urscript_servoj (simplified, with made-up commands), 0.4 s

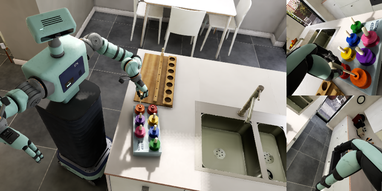R joints -18 106 70 92 148 -127 60, 313 -466 503, 0 0 -100, 100 0 0, 81, tips 13 -10 103, 18 89 104, 3 90 105. L joints 45 38 -27 129 92 -141 107, 427 140 201, 1 -1 -100, -100 10 -1, 6, tips 13 -29 104, 20 -47 105, 5 -46 105. Torso joints 356. Base. Camera 728 -578 1160, -24 59 -77, 89 46 8
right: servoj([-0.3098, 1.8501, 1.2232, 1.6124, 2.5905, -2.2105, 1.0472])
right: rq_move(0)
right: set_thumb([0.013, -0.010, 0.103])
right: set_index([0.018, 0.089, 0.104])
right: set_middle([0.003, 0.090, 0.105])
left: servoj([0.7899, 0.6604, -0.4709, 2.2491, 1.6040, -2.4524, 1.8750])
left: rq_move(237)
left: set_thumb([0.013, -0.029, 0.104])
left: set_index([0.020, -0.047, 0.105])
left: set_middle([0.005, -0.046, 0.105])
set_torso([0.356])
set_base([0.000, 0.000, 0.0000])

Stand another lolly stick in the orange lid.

left: servoj([0.7777, 0.6576, -0.4726, 2.2418, 1.5815, -2.4464, 1.8506])
left: rq_move(255)
left: set_thumb([0.014, -0.042, 0.100])
left: set_index([0.019, -0.040, 0.102])
left: set_middle([0.005, -0.040, 0.102])
set_base([0.000, 0.000, -0.0002])
